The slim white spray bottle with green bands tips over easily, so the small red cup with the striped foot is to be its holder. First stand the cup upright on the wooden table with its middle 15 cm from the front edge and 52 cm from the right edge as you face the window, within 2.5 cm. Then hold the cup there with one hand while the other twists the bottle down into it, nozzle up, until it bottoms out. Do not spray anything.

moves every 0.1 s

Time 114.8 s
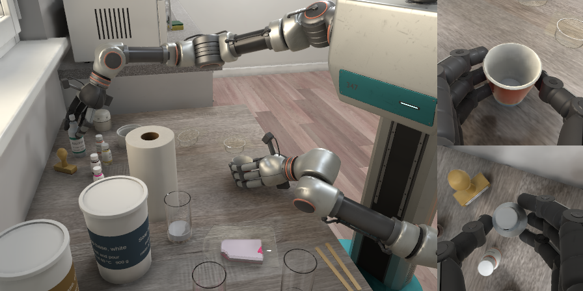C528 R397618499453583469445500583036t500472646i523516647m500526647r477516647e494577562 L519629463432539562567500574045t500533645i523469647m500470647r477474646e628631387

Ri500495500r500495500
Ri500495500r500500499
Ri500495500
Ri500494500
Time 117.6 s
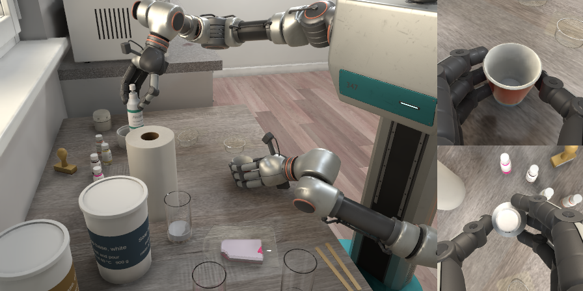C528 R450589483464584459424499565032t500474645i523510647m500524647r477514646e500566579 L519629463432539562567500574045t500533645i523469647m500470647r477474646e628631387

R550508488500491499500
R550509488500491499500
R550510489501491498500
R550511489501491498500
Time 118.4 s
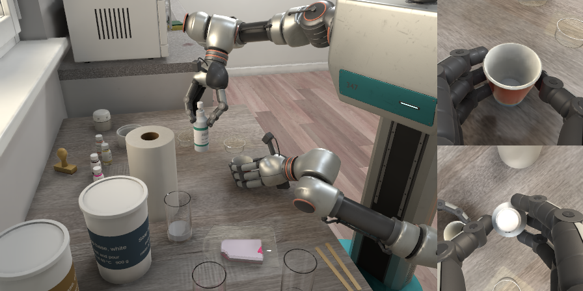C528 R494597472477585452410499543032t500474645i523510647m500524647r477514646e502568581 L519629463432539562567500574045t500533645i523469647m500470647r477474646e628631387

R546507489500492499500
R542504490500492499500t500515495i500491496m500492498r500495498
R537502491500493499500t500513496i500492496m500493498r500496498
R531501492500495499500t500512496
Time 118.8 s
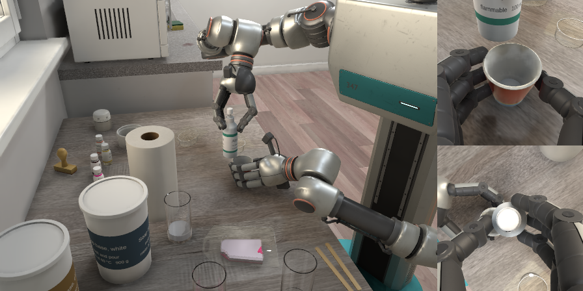C528 R512599468483585450406500533032t500474645i523510647m500524647r477514646e499573574 L519629463432539562567500574045t500533645i523469647m500470647r477474646e628631387

R524499493501497500500i500492497r500496499 Li500510498
R518498495501498500500
R510499497m500493498
R503500499500499499500
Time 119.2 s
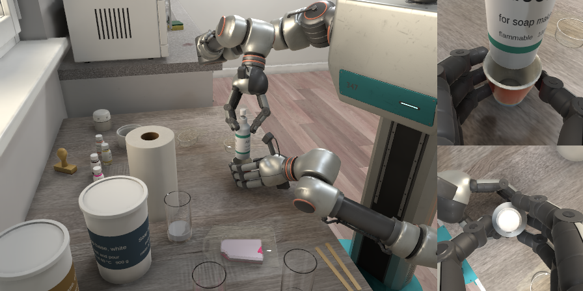C528 R518599466484585450405500531033t500474645i523511647m500524647r477514646e496576567 L519629463432539562567500574045t500533645i523469647m500470647r477474646e628631387

hold
hold
R500503501501498501500t500514496i500491497m500492498r500495498
R501506501502497502500t500519494i500488495m500489497r500493497
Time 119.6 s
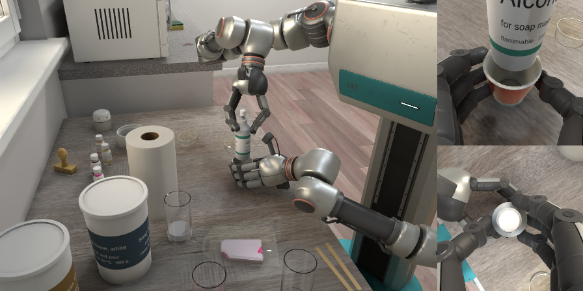C528 R518600466485586451404499528033t500474645i523511647m500524647r477514646e497577568 L519629463432539562567500574045t500533645i523469647m500470647r477474646e628631387

R501506500502494502500t500519493
R500506500501491501500t500520493m500488496r500492497
R499507501500488500500i500488495
R498508501500487500500
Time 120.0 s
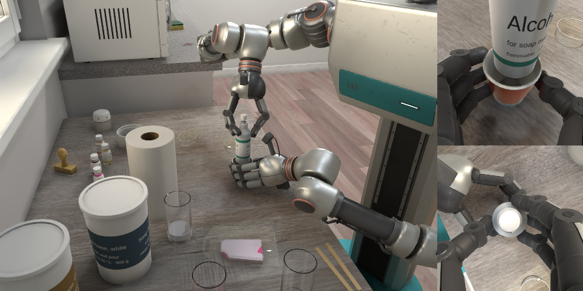C528 R518603466491586450401497514032t500475645i523510647m500524647r477514646e498576570 L519629463432539562567500574045t500533645i523469647m500470647r477474646e628631387

R498509500500486500500
R499509500500486500500
R499508500500487500500
R499507500500488500500
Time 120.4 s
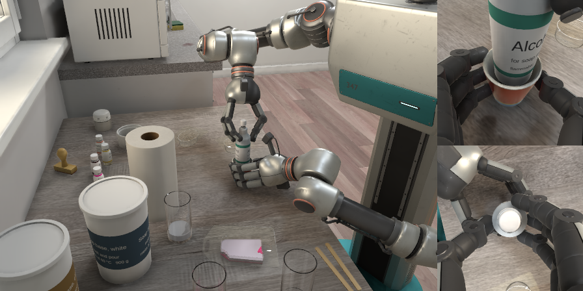C528 R518606466501586449400497493032t500475645i523510647m500524647r477514646e500576574 L519629463432539562567500574045t500533645i523469647m500470647r477474646e628631387

R499507500500490500500
R499507500500491500500t500522492i500487495m500487496r500491497
R499506500500492500500t500525490i500485494m500485495r500489496
R499505500500494500500t500527489i500484493m500484495r500488495
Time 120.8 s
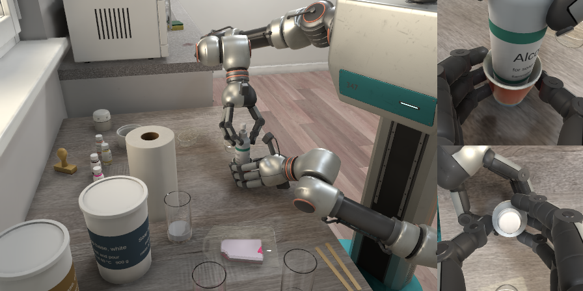C528 R518609466508586450402497480032t500475645i523510647m500524647r477514646e501577576 L519629463432539562567500574045t500533645i523469647m500470647r477474646e628631387

R500503500
R500501500500499500500
Rt500524490i500485494m500485495r500489495
Rt500519494i500488496m500488497r500492497
hold
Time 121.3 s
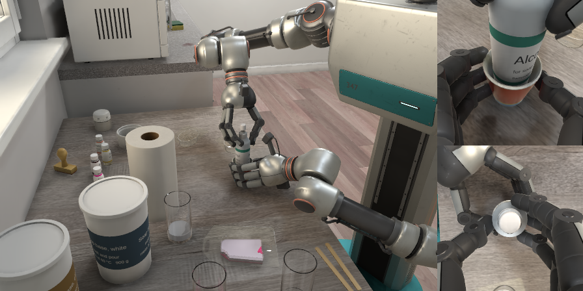C528 R518609466509586450402497478032t500475645i523510647m500524647r477514646e501577576 L519629463432539562567500574045t500533645i523469647m500470646r477474646e628631387

R500501500500496500500
R499503500500492500500i500488495m500488496
R499504499500488500500
R499505499500486501500t500520493i500487495m500487496
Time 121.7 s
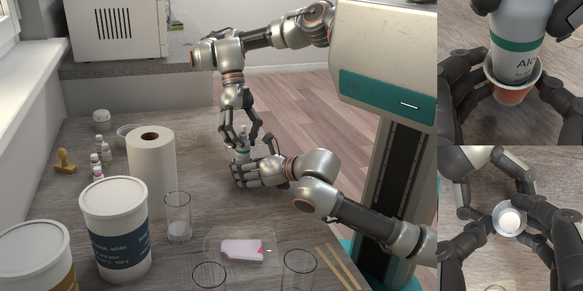C528 R517610466515586451406497465032t500474645i523510647m500524647r477513646e501578576 L519629463432539562567500574045t500533645i523469647m500470646r477474646e628631387

R499505499500484501500t500523491i500486494m500486495r500491496
R499506500500483501500t500526489i500485493m500484494r500489495
R499506500500482501500t500527489i500484493
R499506500500482501500
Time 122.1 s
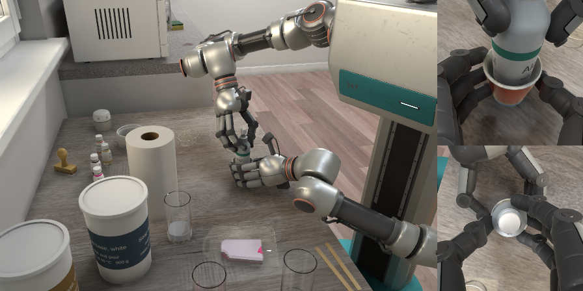C528 R517612466526586456419495442031t500475645i523510647m500524647r477513645e501580573 L519629463432539562567500574045t500533645i523469647m500470646r477474646e628631387

R499505499501482500500
R499505499501483500500
R499506499500483500500t500524490i500486494m500485495r500491496
R499506499500483500500t500520493i500488495m500487496r500493498
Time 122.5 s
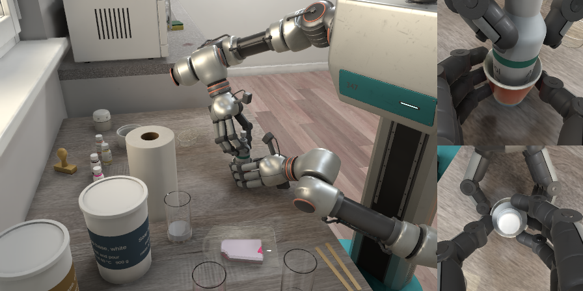C528 R517615466537586465437496423031t500475645i523510647m500524647r477513645e499583568 L519629463432539562567500574045t500533645i523470647m500470646r477474646e628631387

R499505499500485500500t500523491i500487494m500486495r500492497
R499504499500487500500t500526490i500485494m500484495r500490497
R500506499500490500500t500527489i500484493m500484494r500490496
R500507499501492500500
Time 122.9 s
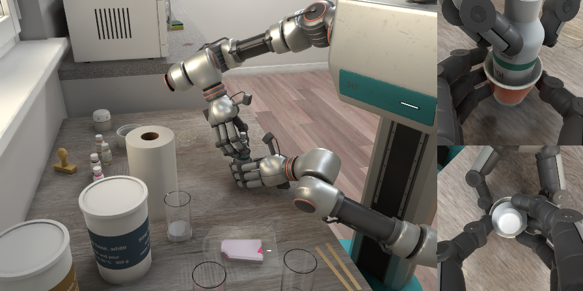C528 R517615466542586472452495413031t500475645i523510647m500524646r477512644e498584563 L519629463432539562567500574045t500534645i523470646m500471646r477474646e628631387

R500507500r500491497
hold
Rt500528488m500486496r500490497 Li500509498r500507499
hold
Rt500521492i500488495m500489497r500493498
R500503500t500507498i500496498m500496499r500497499
R500500501t500499500i500501500m500501500r500501500
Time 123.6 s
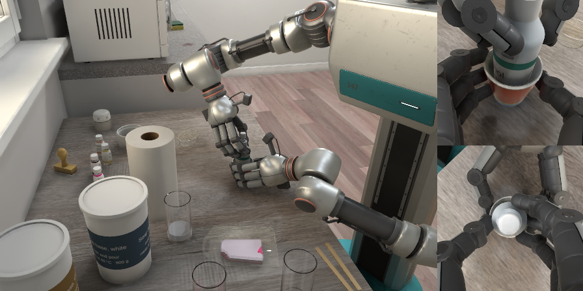C528 R517615466543586473453495412032t500474645i523510647m500524646r477512644e497585562 L519629463432539562567500574045t500534645i523470646m500471646r477475646e628631387

R500500500t500499500i500501500m500501500
R500500500t500498500i500501500m500502500r500502500
Rt500498500i500502500m500502500r500503500
Rt500495500i500507500m500506500r500509501
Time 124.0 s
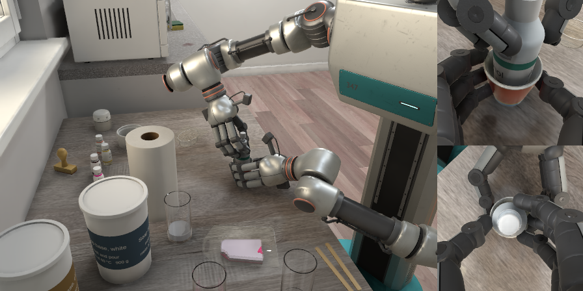C528 R517615466543586474454496411037t500472645i523513647m500526647r477514644e497585562 L519629463432539562567500574045t500534645i523470646m500471646r477474646e627631387

R500499500t500489500i500518499m500511500r500517502
R500497500t500485500i500526499m500515500r500521502
Rt500489500i500524499m500511500r500517501
Rt500494500i500514500m500505500r500511500
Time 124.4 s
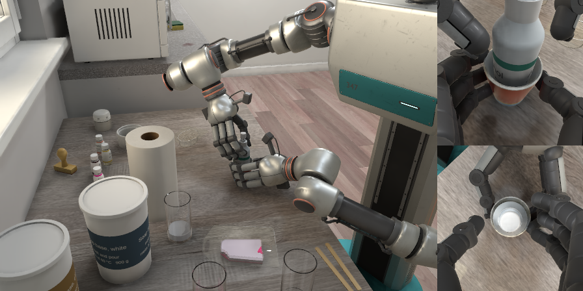C528 R517614466543586474454496411062t500460645i523535646m500539647r477533647e497584562 L519629463432539562567500574045t500534645i523470646m500471646r477474647e628631387

Rt500499500i500505500m500499500
hold
R500499500m500499500 Lt500487498i500507499m500506499r500505499
R500492500i500499500 Lt500496500i500502500m500502500r500502500
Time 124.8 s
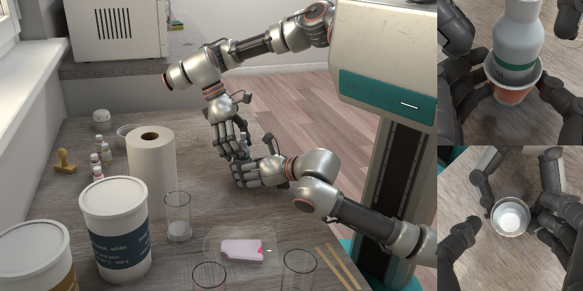C528 R517614466543586474454496411063t500459645i523540646m500539647r477538646e497584562 L519629463432539562567500574046t500534645i523470646m500470646r477474647e628631387

R499483501 Lt500501500i500499500m500499500r500499500
R497474502 Lt500501500i500499500m500499500
R493467504 Lt500502500i500498500m500498500r500498500
R487463508 Lt500502500i500498500m500498500r500497500
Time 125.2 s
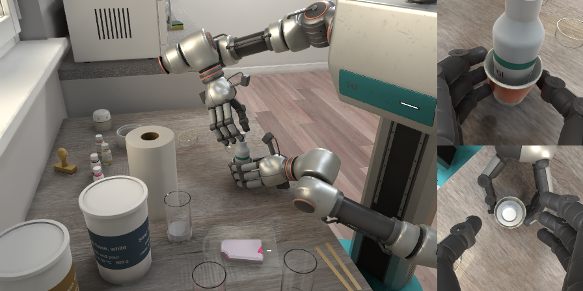C528 R514601467543586473454496411063t500459645i523539646m500539647r477538646e495580561 L519629463432539562567500574050t500536645i523468647m500469647r477473647e628631387

R482463511 Lt500505500i500494500m500494500r500492500
R479469513 Lt500510500i500489500m500489500r500485500
R478477514 L501500499t500511500i500488500m500487500r500484500
R480484512 L505498495t500508500e506502499
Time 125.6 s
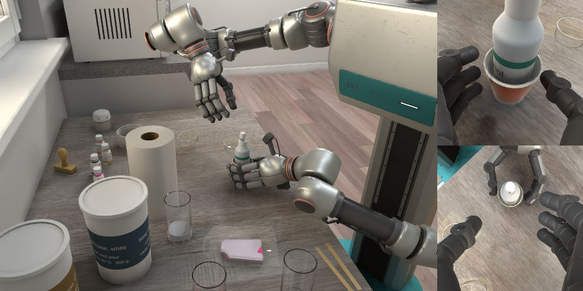C528 R505589473543586473454496412063t500459645i523539646m500539647r477538646e493574563 L520629463432539562567500574069t500545645i523458647m500458647r477458647e628631387

R484490510 L510495491m500495500
R491495505 L516492486
R497498502 L520489482
L523485479
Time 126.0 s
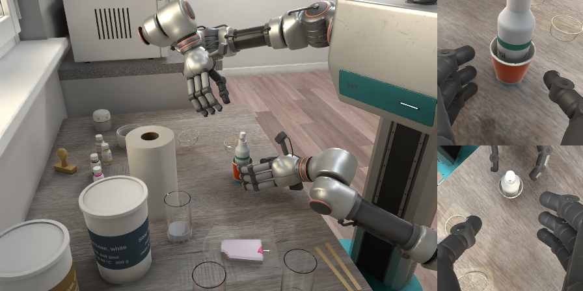C528 R502587475543586474454496411063t500459645i523539646m500539647r477539646e493572564 L527625456432539562567500574074t500547645i523455647m500455647r477455647e634631382

L524483479
L521482482
L517482485
L513484488
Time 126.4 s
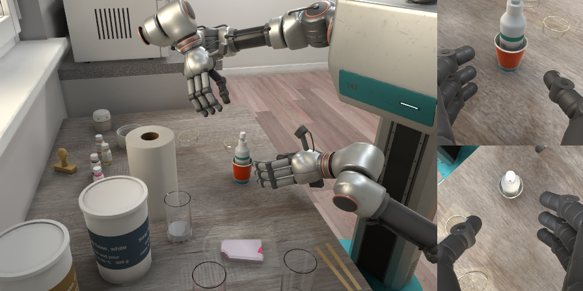C528 R502587475543586474454496411063t500459645i523539646m500539647r477539646e493572564 L536617448432539562567500574074t500547645i523455647m500455647r477455647e641627374

L509487491
L505493495
hold
hold
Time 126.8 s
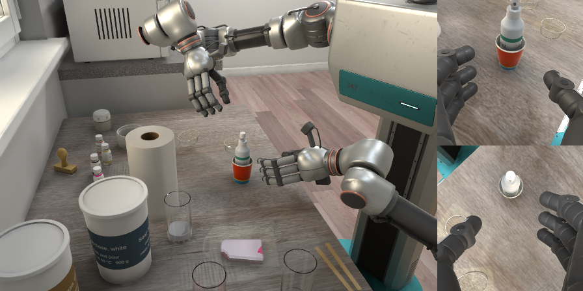C528 R502587475543586474454496411063t500459645i523539646m500539647r477539646e493572564 L538614447432539562567500574074t500547645i523455647m500455647r477455647e642626371

L500500500
hold
hold
hold
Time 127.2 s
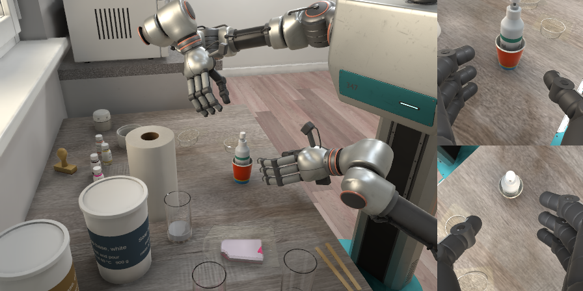C528 R502587475543586474454496411063t500459645i523539646m500539647r477539646e493572564 L538614447432539562567500574074t500547645i523455647m500455647r477455647e642626371

hold
hold
hold
hold
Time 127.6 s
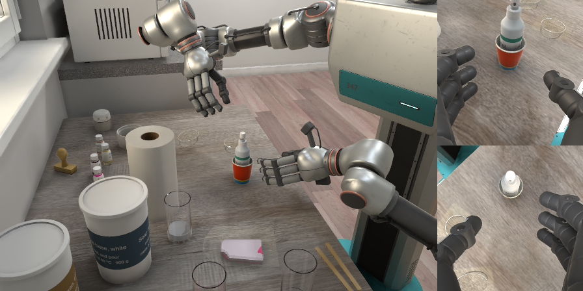C528 R502587475543586474454496411063t500459645i523539646m500539647r477539646e493572564 L538614447432539562567500574074t500547645i523455647m500455647r477455647e642626371

done
